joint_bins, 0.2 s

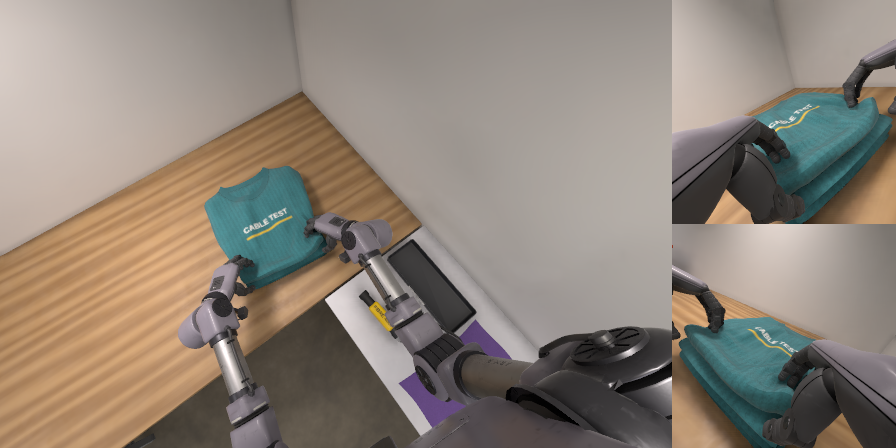R joints -1 -7 88 30 -50 -26, 476 -110 889, 5 37 -93, 94 29 17, 53, tips 16 13 125, 24 80 125, 5 80 125, -14 80 122, -35 81 109. L joints 0 -7 88 30 -51 -27, 476 110 888, 5 -37 -93, -94 29 -17, 51, tips 15 -13 124, 23 -77 125, 5 -81 125, -13 -77 122, -35 -81 109. Torso joints 648. Base. Camera 209 -27 1736, 32 -18 -93, -49 -87 0

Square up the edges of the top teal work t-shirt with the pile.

127 127 130 125 125 131 147 128 129 128 128 127 128 128 128 128 128 128 128 128 128 128 127 128 129 126 125 131 147 128 126 128 128 127 128 128 129 128 128 125 128 128 128 128 128 128 128 128
